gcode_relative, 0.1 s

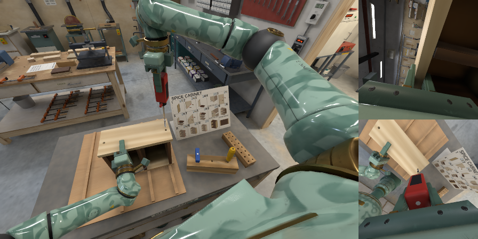R 496 -204 1365, -1 0 -100, 72 -70 -1, 42. L 520 0 1115, 99 -17 -1, -1 0 -100, 15. Base. Head -30 45. Camera 86 -41 1628, 61 -35 -71, -50 -87 0

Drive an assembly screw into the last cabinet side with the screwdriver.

T1 G91 G1 X0.0 Y0.0 Z0.0 A0.0 B0.0 C0.0 S1.4
T2 G91 G1 X0.0 Y0.0 Z0.0 A0.0 B0.0 C0.0 S0.4
